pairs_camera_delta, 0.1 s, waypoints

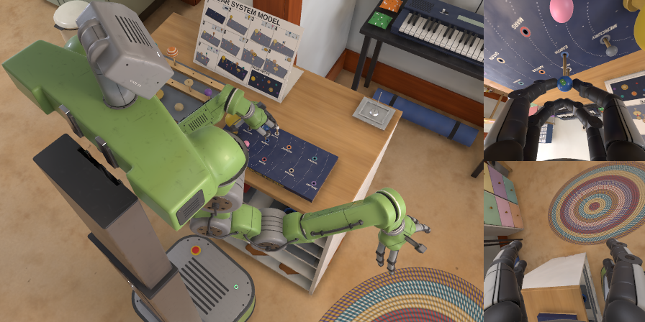R 436 230 1229, 45 49 75, -67 74 -8, 126, tips 18 -74 147, 18 74 147, -18 74 147, -18 -74 147. L 95 -126 1581, 52 23 82, -42 -77 48, 19, tips 18 18 146, 18 -17 146, -18 -5 146, -18 4 146. Base. Camera 2260, -3 -52 -85

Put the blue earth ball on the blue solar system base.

R: position x=+0 y=-1 z=+0 rotation rx=+0.1 ry=-0.4 rz=-0.7 | L: position x=+2 y=+1 z=+5 grip=-14 thumb thumb_x=+0 thumb_y=-22 thumb_z=-10 index index_x=+0 index_y=+32 index_z=-16 middle middle_x=+0 middle_y=+29 middle_z=-19 ring ring_x=+0 ring_y=-30 ring_z=-20 | base forward=+0 left=+0 turn_left=+0.0
